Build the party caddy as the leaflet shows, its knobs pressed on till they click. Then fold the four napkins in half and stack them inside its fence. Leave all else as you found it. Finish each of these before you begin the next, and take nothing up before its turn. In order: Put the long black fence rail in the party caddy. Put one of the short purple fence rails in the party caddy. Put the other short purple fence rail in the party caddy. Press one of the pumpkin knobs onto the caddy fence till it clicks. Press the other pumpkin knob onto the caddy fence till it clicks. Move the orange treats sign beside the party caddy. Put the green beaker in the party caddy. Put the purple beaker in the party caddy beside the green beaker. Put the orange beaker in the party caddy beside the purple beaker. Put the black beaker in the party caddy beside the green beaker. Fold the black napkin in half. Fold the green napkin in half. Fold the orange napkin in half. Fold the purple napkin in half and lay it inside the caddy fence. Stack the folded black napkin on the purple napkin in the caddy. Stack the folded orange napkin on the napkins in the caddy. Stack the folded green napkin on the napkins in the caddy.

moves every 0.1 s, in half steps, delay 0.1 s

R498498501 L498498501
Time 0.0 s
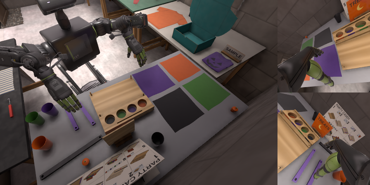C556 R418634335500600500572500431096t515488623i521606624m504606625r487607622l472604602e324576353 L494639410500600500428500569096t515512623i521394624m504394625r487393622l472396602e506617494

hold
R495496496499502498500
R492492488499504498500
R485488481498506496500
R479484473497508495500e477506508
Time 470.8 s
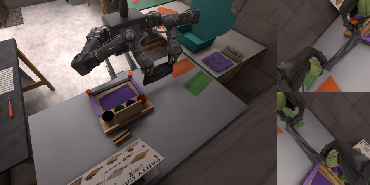C556 R513636383504600495574494433000t516543622i523557625m506556624r490543556l478542551e425618379 L551637407504600494474506596000t517456621i523442624m506442624r490457556l478458551e596606487

hold
hold
hold
hold
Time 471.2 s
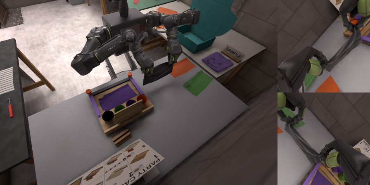C556 R513636383504600495574494433000t516543622i523557625m506556624r490543556l478542551e425618379 L551637407504600494474506596000t517456621i523442624m506442624r490457556l478458551e596606487

hold
R492496497 L492494497
R482494491 L483492493
R467488484 L469488484
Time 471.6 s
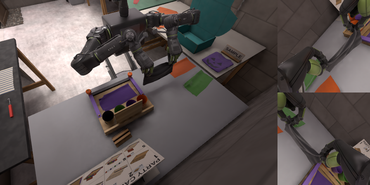C556 R512635382504600495574494433000t516543622i523557625m506556624r490543556l478542551e425618379 L551637407504600495474506596000t517456621i523442624m506442624r490457556l478458551e596606487

R457486477 L456486476
R449484472 L449482470
R448484469 L446482470
R445486468 L446486470
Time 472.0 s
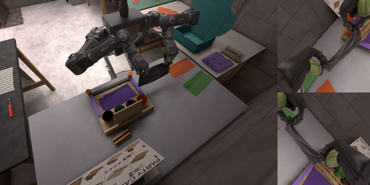C556 R505633378504600495574493433000t516543622i523557625m506556624r490543556l478542551e416619380 L544635403504600495474506596000t517456621i523442624m506442624r490457556l478458551e591603479

R445490468498502501500 L446490470498500501500e461482455
R445494468 L445494468e459486456
R445496468e447504519 L444496466e453488452
R444496466e448502520 L443498464e452488455
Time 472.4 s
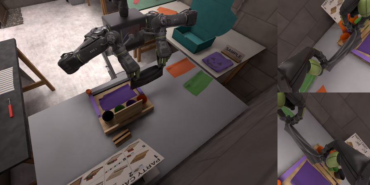C556 R492631370504600494573493432000t516543622i523557625m506556624r490543556l478542551e405621383 L531633394504600494474507596000t517456621i523442624m506442624r490457556l478458551e583599468

R443496464500502500500 L444498466498502501500
R444498466 L444498466
R445498468499502503500 L444498466
R445498468 L444498466
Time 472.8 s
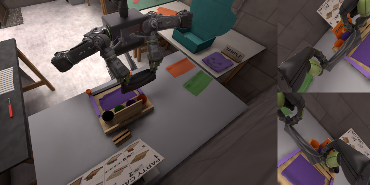C556 R480631362504600494573493432000t516543622i523557625m506556624r490543556l478542551e394622388 L518633386504600494475507597000t517456621i523442624m506442624r490457556l478458551e572598459

R444498466 L444498466
R446498465 L444498466
R450498465500502500500 L448500466498502501500e442486476
R458502463 L458502463e446478483
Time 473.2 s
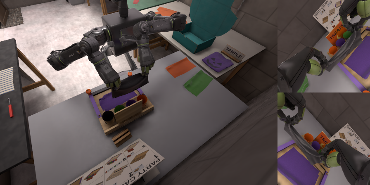C556 R468631354503600494573493431000t516543622i523557625m506556624r490543556l478542551e386623393 L506633378504600494475507597000t517456621i523442624m506442624r490457556l478458551e560597451

R466506461 L467504463e451490483
R474508459498500501500 L474506459
R480510456 L480510456
R483510459 L483510459
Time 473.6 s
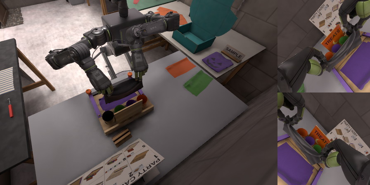C556 R460632346504600494572493431000t516543622i523557625m506556624r490543556l478542551e383624395 L498634371503600494475507597000t517456621i523442624m506442624r490457556l478458551e549596447

R486512464 L486512464
R492512475 L492514472
R496514484 L500516482
R502516490 L503516489
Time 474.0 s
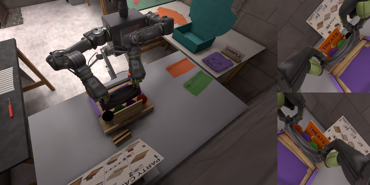C556 R457636337504600494572493431000t516543622i523557625m506556624r490543556l478542551e384625394 L495637361503600494476507597000t517456621i523442624m506442624r490457556l478458551e542599443

R504518495 L507518492
R504518498 L504520495
R501518502 L504518498
R498520505 L500518504
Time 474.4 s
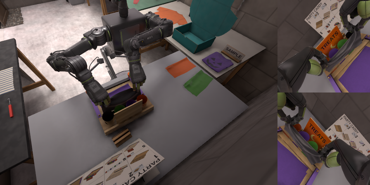C556 R457640335503600494572493431000t516543622i523557625m506556624r490543556l478542551e384626395 L496642358503600494475507597000t517456621i523442624m506442624r490457556l478458551e542602442

R497520511 L497520511
R495520516 L494522514
R493520517 L493522517
R490522521 L492522520
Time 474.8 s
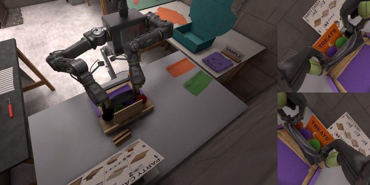C556 R456645336503600493572493431000t516543622i523557625m506556624r490543556l478542551e381628397 L495647359503600493476507597000t517456621i523442624m506442624r490457556l478458551e543604441

R489522522 L489522522
R487516527 L486516525
R485510528 L483510529
R483506529 L484508531499500498500
